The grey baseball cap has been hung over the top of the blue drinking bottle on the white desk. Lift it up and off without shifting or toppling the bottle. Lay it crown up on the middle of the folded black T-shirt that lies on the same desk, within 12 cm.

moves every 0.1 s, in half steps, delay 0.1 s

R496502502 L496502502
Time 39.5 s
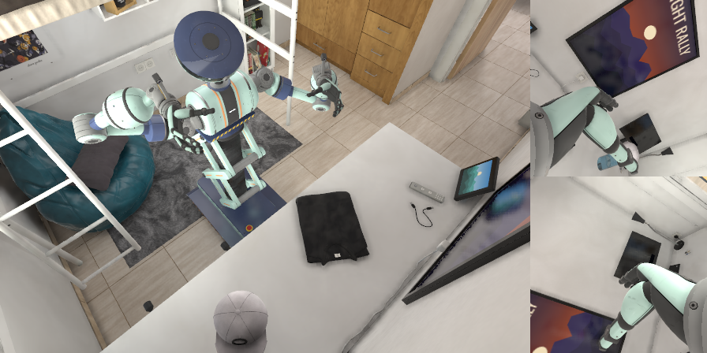C556 R453649392596490474476515404096t515488623i521606624m504606625r487607622e337687433 L547691463444490418418488556096t515512623i521394624m504394625r487393622e563767553

R496494502 L498494503
R495484504e521468491 L499484504e498492486
R497472505e520454489 L499472504e496480488
R495458504e520440492 L497458505e496468488
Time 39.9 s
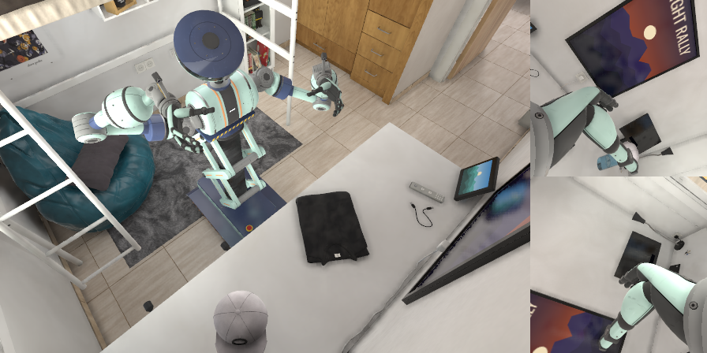C556 R453645392596490474476515404096t515488623i521606624m504606625r487607622e337684433 L547688463444489418418488557096t515512623i521394624m504394625r487393622e564764553

R495450504e522434493 L497450505e499458484
R495448504e522434493 L498448503e500456483
R496454502e521438491 L498454503e499462484
R496458502e521440491 L498458503e496466485
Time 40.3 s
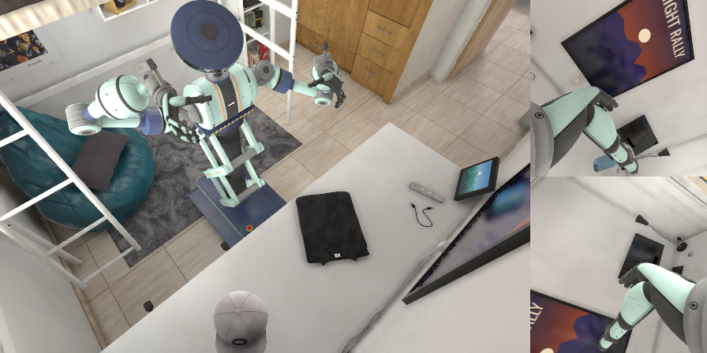C556 R453634392596490474476515404096t515488623i521606624m504606625r487607622e338674434 L547677463444490417418488556096t515512623i521394624m504394625r487393622e564753553

R496458502e521440491 L497458505e496466485
R497458505e521440491 L497458505e496466485
R497458505e522440489 L497458505e498468486
R496462502e521442488 L498462503e495470487
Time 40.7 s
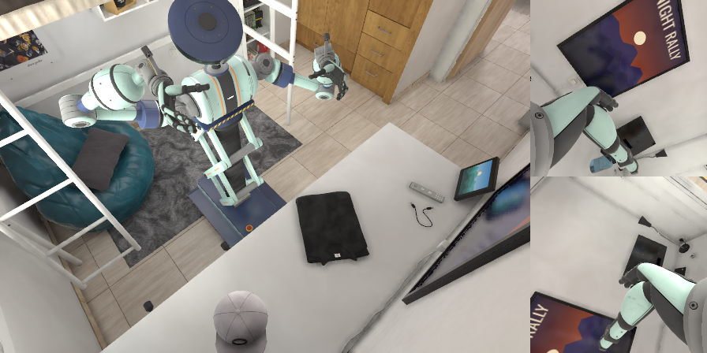C556 R453625392596490474476515404096t515488623i521606624m504606625r487607622e338664434 L547668463444490418418488556096t515512623i521394624m504394625r487393622e564744553

R496460502e521442488 L498460503e495468487
R496458502e521440491 L498458503e496466485
R495462504e521442491 L499460504e496468485
R495470504e519446487 L499470504e494476488
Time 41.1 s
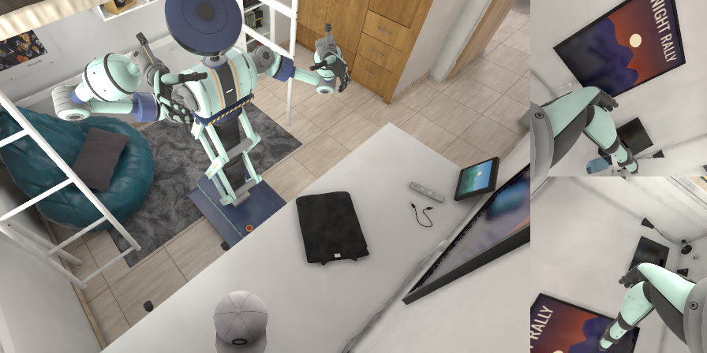C556 R453617392596490474476515404096t515488623i521606624m504606625r487607622e337656434 L547659463444490418418488557096t515512623i521394624m504394625r487393622e564735553

R495482504e520458485 L497482505e491490489
hold
hold
hold
